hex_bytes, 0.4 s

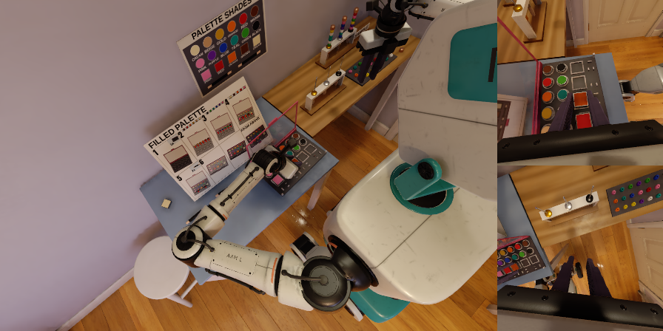R 325 626 609, 0 100 0, 97 0 23, 30. L 72 819 396, 41 83 38, 68 0 -73, 31. Base. Camera 857, -12 90 43, 99 13 0

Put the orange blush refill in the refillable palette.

800800800800800800C487FC8027FE800800800A3C800800800
